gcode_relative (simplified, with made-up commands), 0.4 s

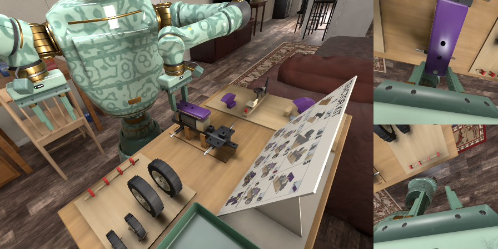R 386 -241 232, 1 1 -100, 17 -99 0, 47. L 386 112 144, 0 0 -100, 33 -94 0, 50. Base. Camera 917 -126 498, -71 34 -61, 50 86 -9

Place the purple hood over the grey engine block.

T2 G91 G1 X0.2 Y1.0 Z-9.1 A0.0 B-0.2 C0.0 S39.6
